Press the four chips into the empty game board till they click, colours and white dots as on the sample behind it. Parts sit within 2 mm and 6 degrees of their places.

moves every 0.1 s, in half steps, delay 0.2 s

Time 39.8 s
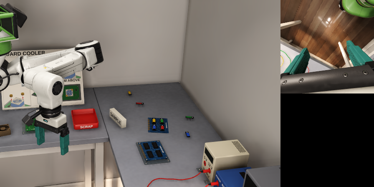C527 R435698533500600499414501551094e457644616

hold
R500496500
R500486500e500488500
R500474500e500474500
R500462500e500462500
R500452500e500454500
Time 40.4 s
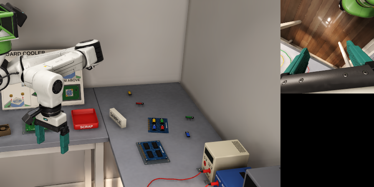C527 R435696533500600499414501551094e457643616

R500444500e498450500
R498454500e500456500
R498458500e500458500
R500460500e500458500
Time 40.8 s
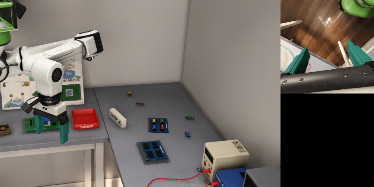C527 R435685533500600499414501551094e457632616

R500458500e500458500
R500458500e500458500
R500458500e500458500
R500458500e500458500
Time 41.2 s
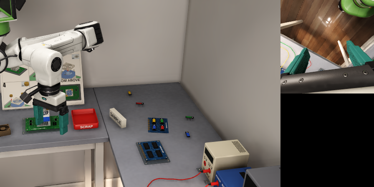C527 R435677533500600499414501551094e457625616

R500456500e500458500
R498458500e500460500
R498460500e500462500
R500464500e500464500
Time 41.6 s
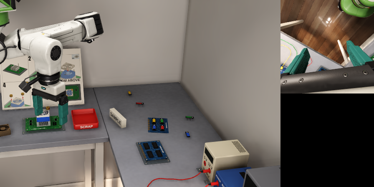C527 R435668533500600499414501551094e457616616

R500464500e500464500
R500468500e502466500
R500476500e502470500
R500488500
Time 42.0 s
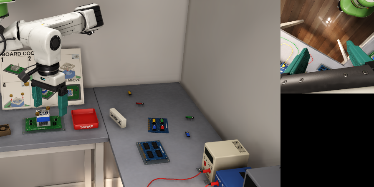C527 R435660533500600499414501551094e457608616

hold
hold
hold
hold
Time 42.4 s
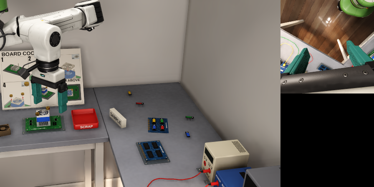C527 R435658533500600499414501551094e457604616

hold
B502498500
B507493500
B513487500
B519481500
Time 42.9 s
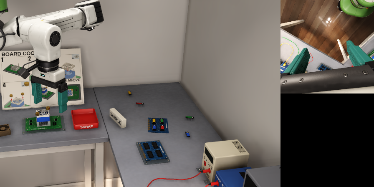C527 R435658533500600499414501551094e457604616

B523477499
B527473499
B531469500
B534465500
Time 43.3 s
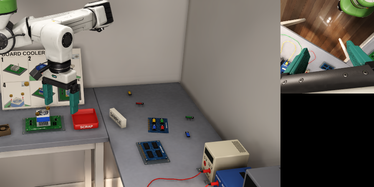C527 R446658531500600499414501551094e468604614

B537463499
B538462499
B539461499
B539460499
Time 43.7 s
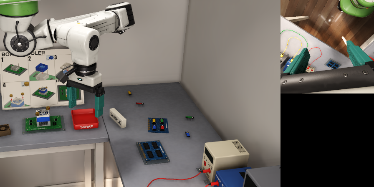C527 R470658527500600499414501552094e495604610

B539461499
B537463500
B534466500
B531469499
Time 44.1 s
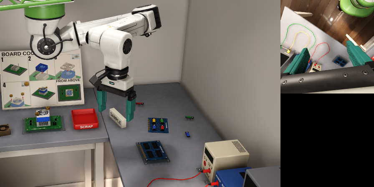C527 R491658523500600499414501552094e513604607

B528472499
B523477500
B518482500
B513487500
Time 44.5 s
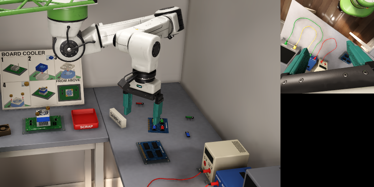C527 R510658520500600499415501552094e533604604

B507492500
hold
hold
hold
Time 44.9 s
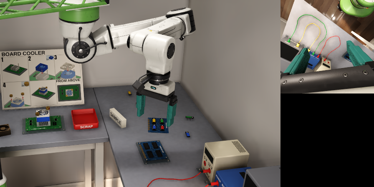C527 R519658519500600499415501552094e541604602

hold
hold
R503502505500498498460
R508506510500496498460
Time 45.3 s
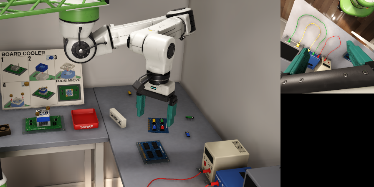C527 R519658519500600499415501552094e541604602

R520514524503494496460
R533520539503492494500
R543526553503490493460
R547530562503488493463
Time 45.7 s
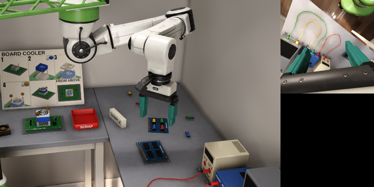C527 R523661524503600500413502548079e541605607

R550536567505488493500
R550542569505490493500
R547548570505490493500
R547550572507488493500
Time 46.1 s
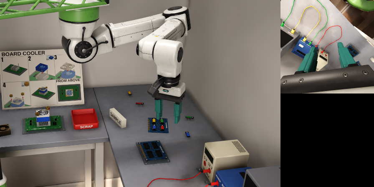C527 R532667536507600504409505542047e539607617

R547554574507488495500
R545556574507490495500
R544560578507490495500
R542562577507490493500
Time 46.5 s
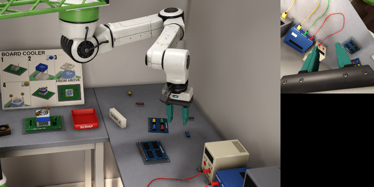C527 R543680553511599510406507534042e534614633

R542564579507488495500
R539566581509488496500
R539566583509490498500
R537566585509490498500
